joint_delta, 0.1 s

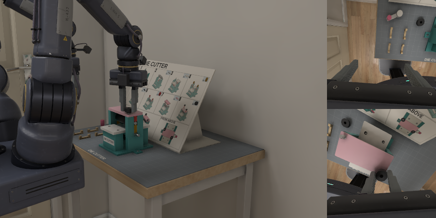R joints -67 28 -57 116 5 53 -16, 365 -125 151, -1 1 -100, 43 -90 -1, 27. L joints -23 6 -12 121 -21 59 17, 339 199 170, 0 -1 -100, -10 -99 1, 110. Torso joints 502. Base. Camera -352 -1029 422, 67 70 -23, 72 -69 1

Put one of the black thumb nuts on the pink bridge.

R455550422499575507749493 B500500500
